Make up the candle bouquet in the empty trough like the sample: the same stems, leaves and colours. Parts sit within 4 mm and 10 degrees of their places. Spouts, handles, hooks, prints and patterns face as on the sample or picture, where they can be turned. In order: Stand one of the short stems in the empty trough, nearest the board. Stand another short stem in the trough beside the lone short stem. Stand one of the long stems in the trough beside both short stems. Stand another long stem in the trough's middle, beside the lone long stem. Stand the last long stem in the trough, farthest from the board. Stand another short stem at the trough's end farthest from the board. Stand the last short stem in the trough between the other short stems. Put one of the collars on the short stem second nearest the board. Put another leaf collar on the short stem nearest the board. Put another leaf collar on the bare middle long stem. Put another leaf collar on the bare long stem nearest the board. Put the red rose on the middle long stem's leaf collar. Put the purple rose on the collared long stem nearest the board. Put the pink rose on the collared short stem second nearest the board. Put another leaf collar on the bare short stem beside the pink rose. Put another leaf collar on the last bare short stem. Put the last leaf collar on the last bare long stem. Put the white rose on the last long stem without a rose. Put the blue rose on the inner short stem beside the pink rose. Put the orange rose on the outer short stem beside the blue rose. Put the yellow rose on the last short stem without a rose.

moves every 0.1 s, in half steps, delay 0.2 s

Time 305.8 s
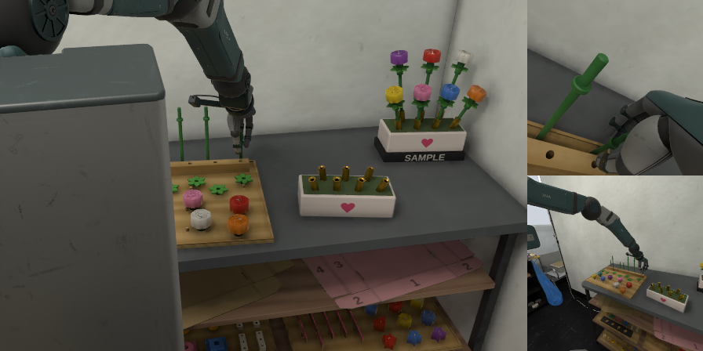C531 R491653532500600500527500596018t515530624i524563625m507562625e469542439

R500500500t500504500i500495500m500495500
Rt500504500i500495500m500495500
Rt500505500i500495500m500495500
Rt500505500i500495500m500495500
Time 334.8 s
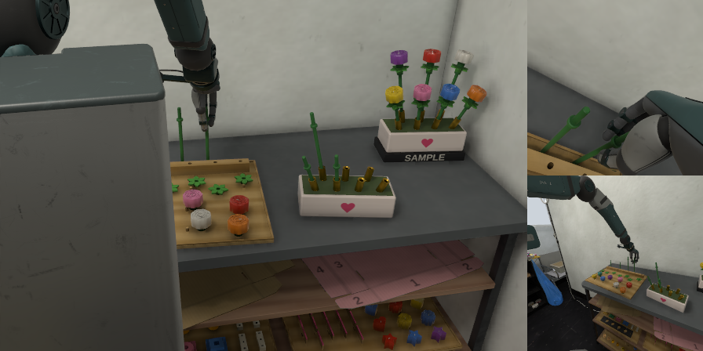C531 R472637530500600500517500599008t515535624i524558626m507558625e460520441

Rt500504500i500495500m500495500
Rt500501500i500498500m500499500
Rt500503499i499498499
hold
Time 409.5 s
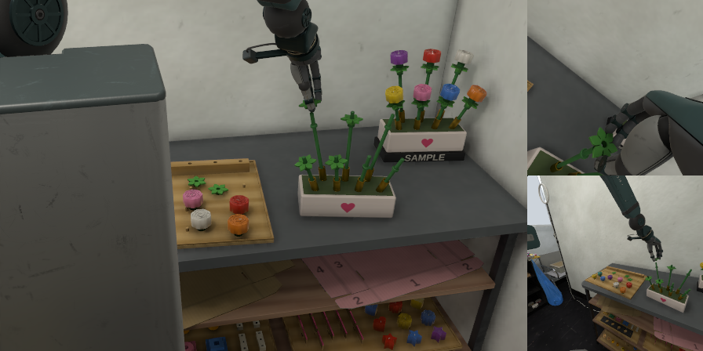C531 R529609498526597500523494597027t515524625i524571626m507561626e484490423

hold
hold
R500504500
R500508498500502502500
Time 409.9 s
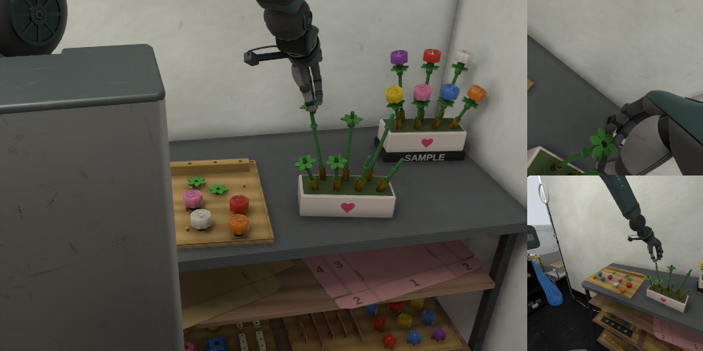C531 R529609498526597500523494597027t515524625i524571626m507561626e484490423

R502510500
R502512500
R502512500
R504514499
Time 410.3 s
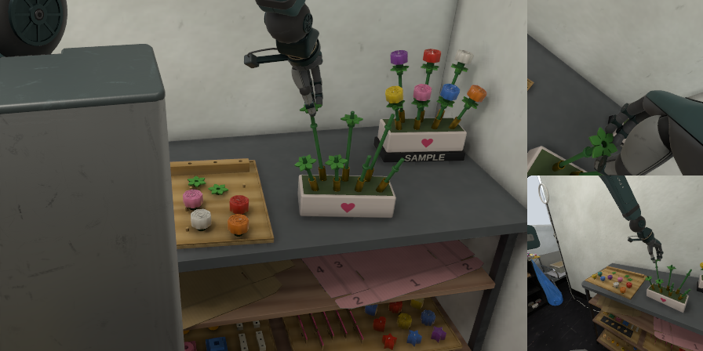C531 R529611498525597499524494597027t515524625i524571626m507561626e485491423

R506518501
R506522501500502500500
R506522499
R504516499
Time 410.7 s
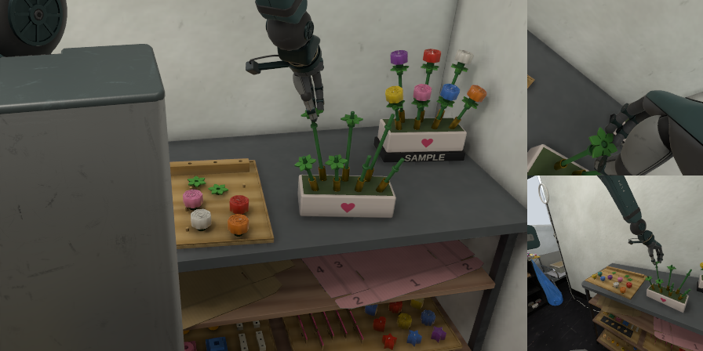C531 R530615498525597499524495597027t515524625i524571626m507561626e486494424

R502508500
hold
hold
R500500500
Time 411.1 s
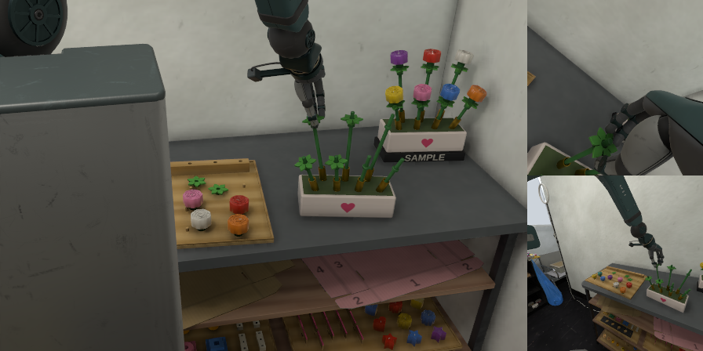C531 R531617498525597499525494597027t515524625i524571626m507561626e487496425

Rt500503499m500499499
R500502500t500501500i500499500m500499500
Rt500499500i500501500m500501500
Rt500497500i500504500m500503500
Rt500495500i500506500m500505500
Rt500494500i500506500m500513500
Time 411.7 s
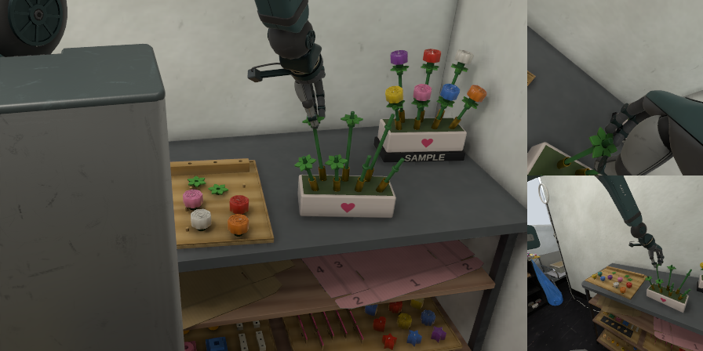C531 R531617498525597499525494597029t515523625i524571626m507562626e487496425

R500496500t500497500i500501500m500511500
R496480499i500498500m500506500
R490462500t500501500
R480462502500498502500m499500500
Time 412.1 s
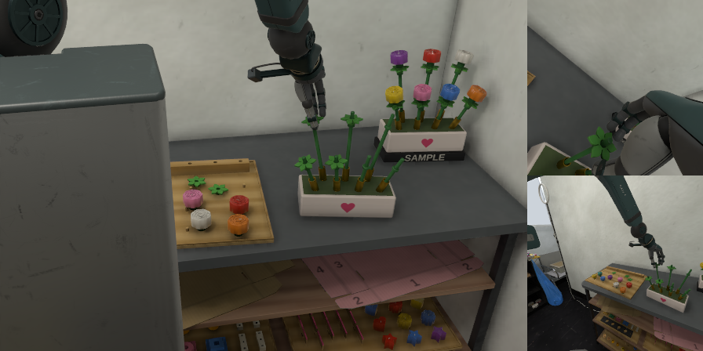C531 R531617498525597499525494597042t515518625i524576626m507574626e486495424

R468476504t500496500i499504500m499505500
R445510502501498506500t500495500i499505500
R424540498500500510500
R415564489501502514500i500502500
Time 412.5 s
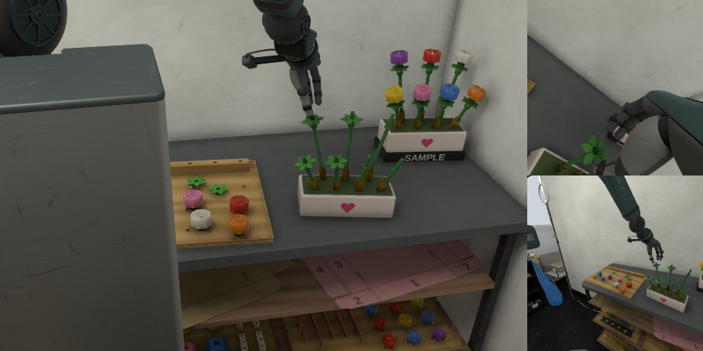C531 R526610499524597500523494597045t515517625i524577626m506577626e483490424

R417574479501506516500m500501499
R421578470501508516500
R428582462501510516500
R434584453501512516500
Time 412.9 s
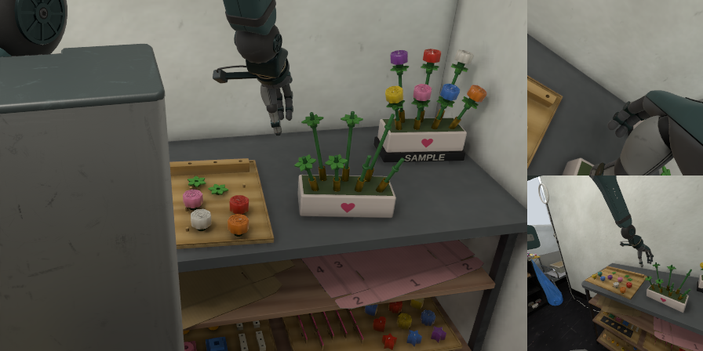C531 R509624496514599500526496596050t515514625i524579626m506580625e479496429

R442584450501512516500
R452578450500510512500
R465570456500508510500
R480552471501506506500
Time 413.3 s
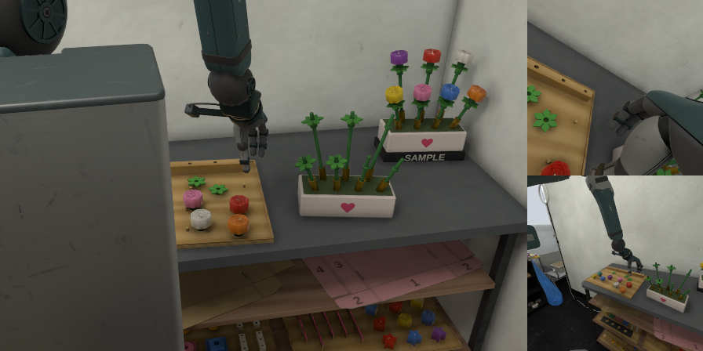C531 R496641486504600500534499594051t515514625i524580626m506580625e477506433

R492532487
R498514498
hold
R500500500
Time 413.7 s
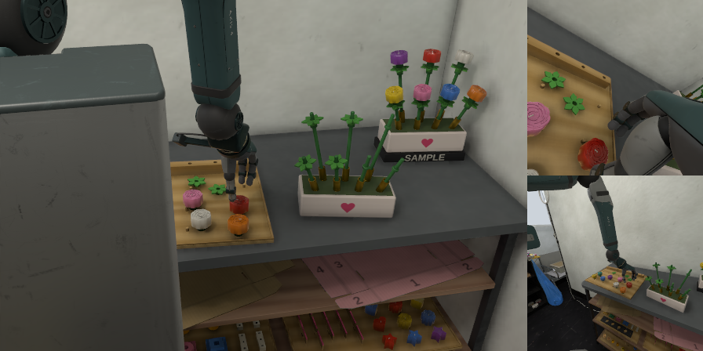C531 R492651481500600501538499593051t515514625i524580626m506580625e477512435

hold
R500502500
R500518500
R502534500
R502538500
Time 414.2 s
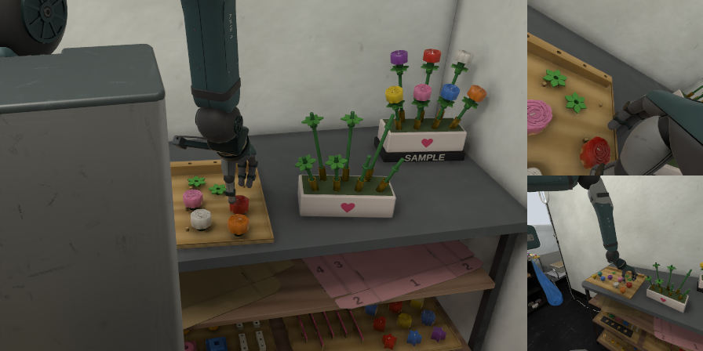C531 R492652481500600501538499593051t515514625i524580626m506580625e477514435

R500532500t500505500i500495500m500495500
R500520500500500500500
Rt500505500i500494500m500495500
Rt500505499i500494499m500495500
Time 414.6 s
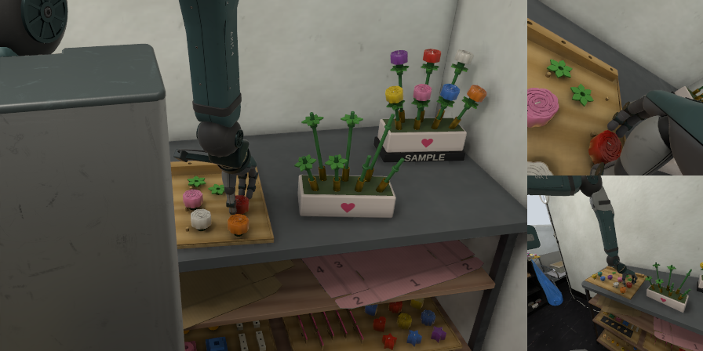C531 R492659481500600500538500593044t515517625i524576626m506576625e478520436

Rt500505499i500494499m500495500
Rt500501500i500498500m500495500
Rt500499500i500501500m500498500
Rt500506499i500498500
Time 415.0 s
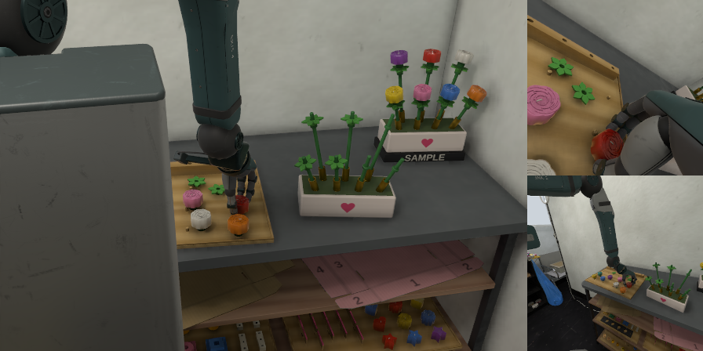C531 R492659481500600500538500593036t515520624i524572625m506571625e478520436

Rt501513498i499495499m500497499
Rt501510499i500496500m500498499
Rt501509498i500495499m500496498
R500496500t500509498m500495498
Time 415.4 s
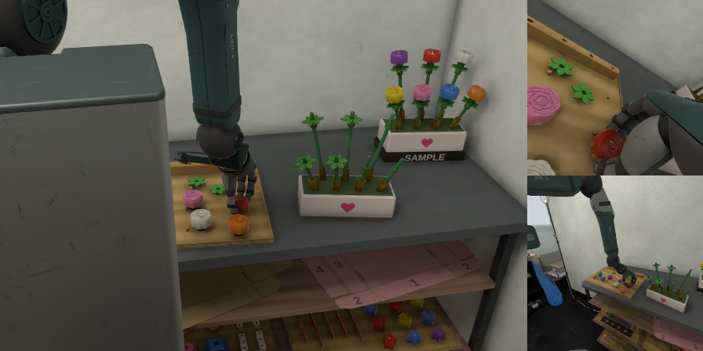C531 R492659481500600500538500593035t515522624i524572625m506572625e478520436

R500480500t500511498i499493499m500493499
R502458500m500494499
R510430498500502500500t501511498
R520408496500504500500
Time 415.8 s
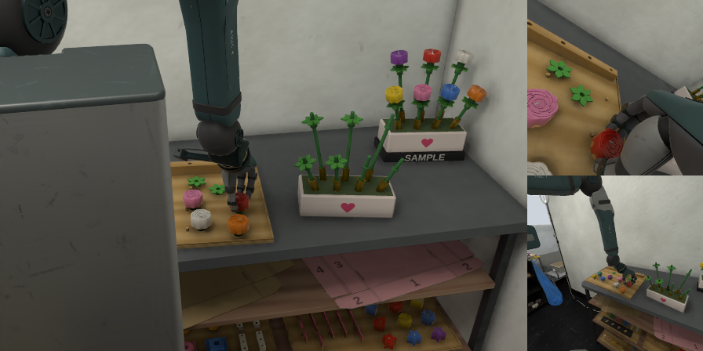C531 R492655481500600500538500593034t515522624i524571626m506571625e478516436

R534400496498508500500t501512497
R548404495498510500500t501514497i499493498m500493498
R563410499500512500500t501516497i499492498
R573418501500514500500t501514498
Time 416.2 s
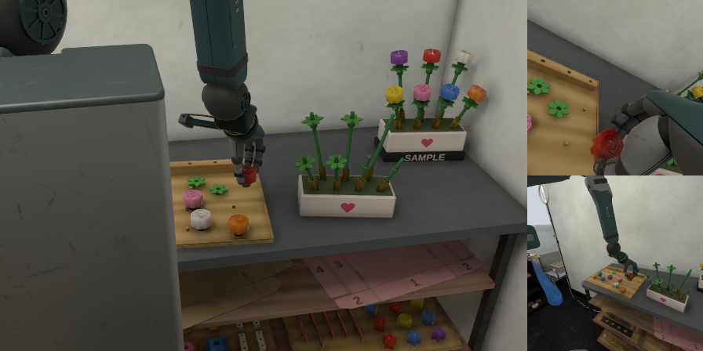C531 R498635481500600500542500591034t515522624i524571626m506571625e479498430

R579424508500514500500t501511498i499494499m500495498
R584430513498514500500
R589436518498514500500
R591442522500512500500
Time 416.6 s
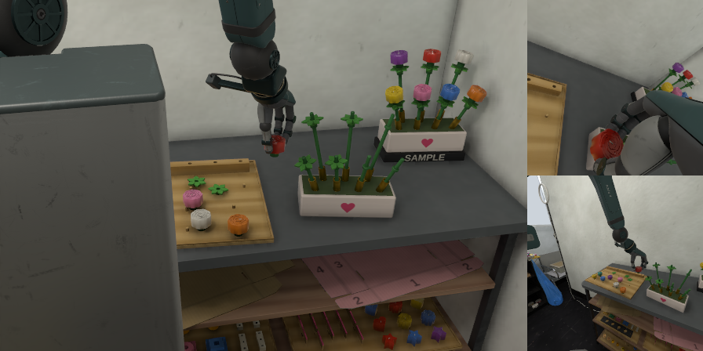C531 R514619482500600500551500586034t515522624i524571625m506570625e483487422

R593444528500512500500
R592450534500510500500
R591456542500508500500
R588464549500506498500
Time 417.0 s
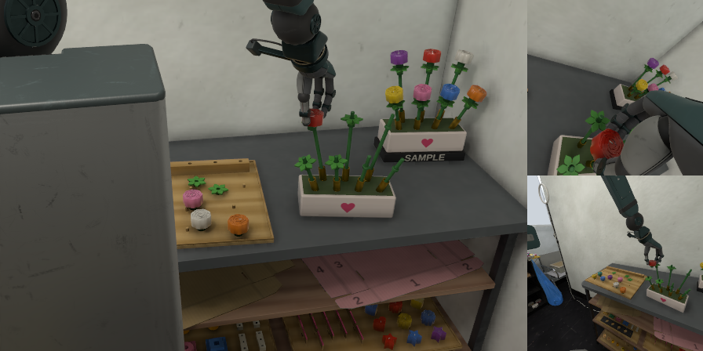C531 R533608488499600500558501581034t515522624i524571625m506570625e488486418

R576476547502506500500
R556492540502504500500
R531506525t501513497i499493498m500494498
R512514510t501511498i499494499m500495499
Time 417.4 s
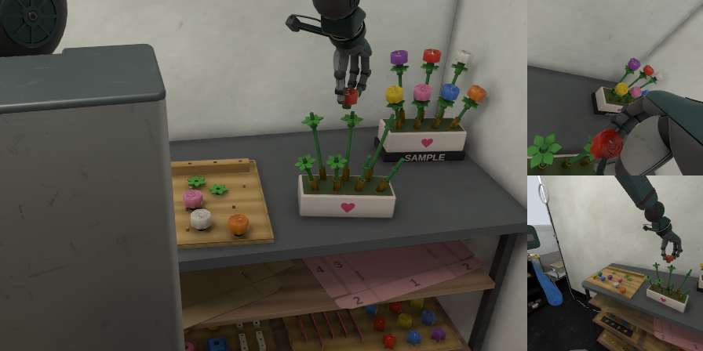C531 R548603497499600500561501579034t515522624i524571625m506570625e493493419

R502512502
hold
hold
hold
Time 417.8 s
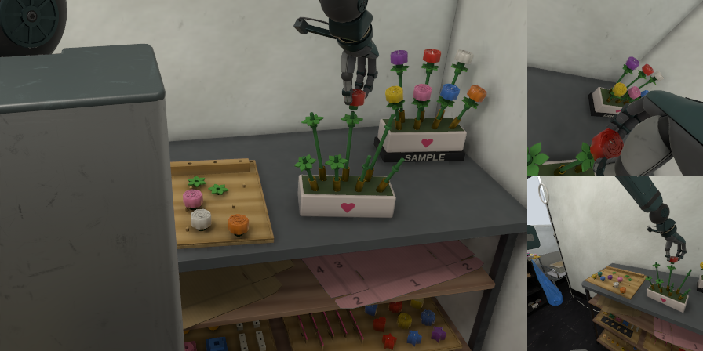C531 R550605498500600500561500579034t515522624i524571626m506571625e494496420

R500504498
R498506498
R498510498
R498510500
R500510500
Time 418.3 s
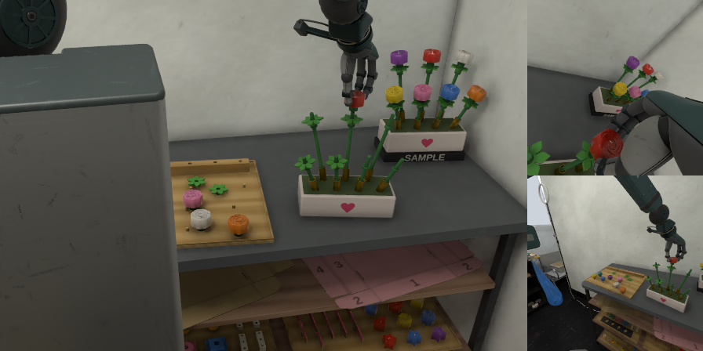C531 R549606498500600500561500579034t515522624i524571626m506571625e494496420

R500510500
R500512498
R500516498t501512497i499493498m500494498
R500518500t501514497i499492498
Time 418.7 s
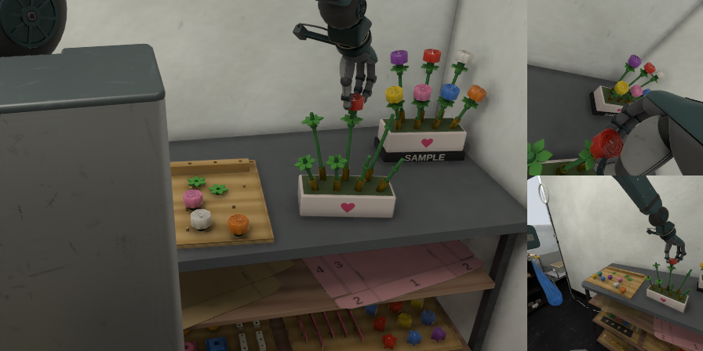C531 R549608498500600500561500579034t515522624i524571626m506571625e494497420

R500518500t501515497m500493498
R498514498t501516497
hold
hold
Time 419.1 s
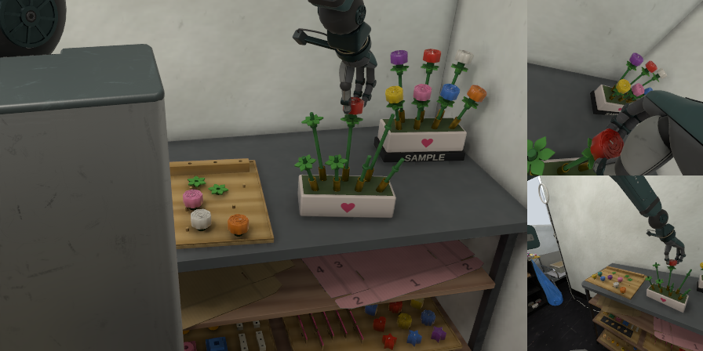C531 R549610498500600500561500579034t515522624i524571625m506570625e494499421

R500508500
Rt501512498i499494499m500495499
R500504500t500504500i500498500m500498500
R500502498t500499500i500501500m500501500
R500502500t500497500i500503500m500503500
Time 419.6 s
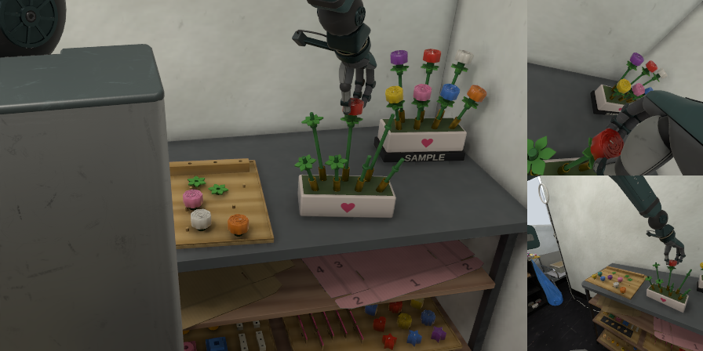C531 R549610498500600500561500579035t515521625i524571625m506570625e494499421

R500502500t500496500i500505500m500505500
Rt500494500i500507500m500508500
R500494500t500496500i500505500m500506500
R500476500m500503500
R498458498t500499500i500501500m500502500
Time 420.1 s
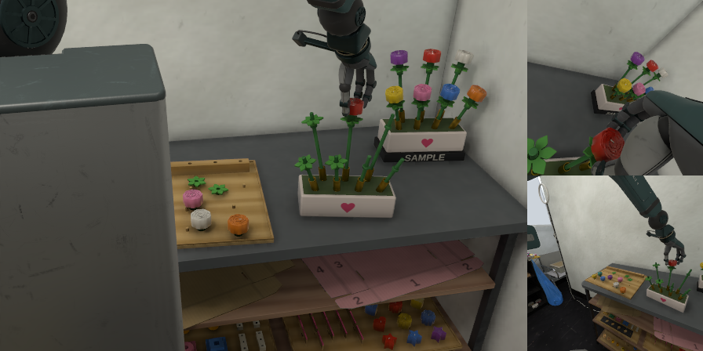C531 R549610498500600500561500579047t515516624i524577625m506577625e494499421

R481450495500498500500i500501500m500501500
R458452491500496500500
R426474487500492500500
R404498485500488500500
